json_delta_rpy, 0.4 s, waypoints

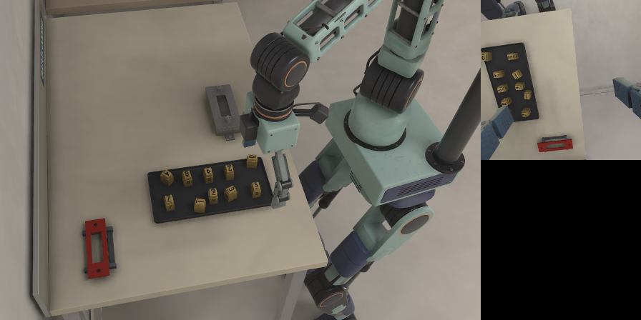R 389 140 310, 0 0 -100, 0 100 0, 138. Base. Camera 683 684 1134, -25 -56 -79, -94 34 6

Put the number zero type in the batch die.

{"arm": {"position": {"x": -12.8, "y": -34.8, "z": -30.8}, "rotation": {"roll": -0.1, "pitch": 0.0, "yaw": 6.7}, "grip": 0.71}, "base": {"forward": 0.2, "left": 0.0, "turn_left": 0.0}}
